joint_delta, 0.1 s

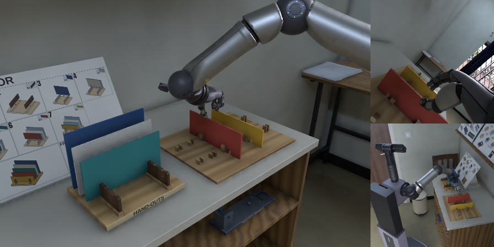R joints 120 19 12 72 114 95 -25, 487 -373 131, -10 -37 -92, -66 -67 34, 28, tips 13 19 105, 20 60 106, 6 60 106, -9 34 56. Torso joints 802. Base. Camera 506 524 524, 5 -90 -44, -100 -6 0

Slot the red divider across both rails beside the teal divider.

R472516496474517506516499t500500500i500501500m500500500r500500500
